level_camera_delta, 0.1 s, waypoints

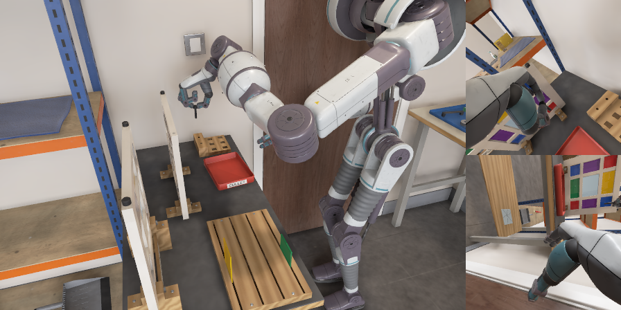R 160 793 1412, -45 69 57, -78 1 -63, 119, tips 21 -14 152, 30 130 154, 6 130 154. L -161 521 1177, -6 100 1, 100 6 -2, 1, tips 24 -42 133, 27 -72 135, 9 -55 78. Base. Camera 774, -2 53 85, 100 4 0

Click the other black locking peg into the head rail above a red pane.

R500500499501500500500t500500500i500500500m500500500 L499461431500492499499t502489494i502512493m500500500 B499500500
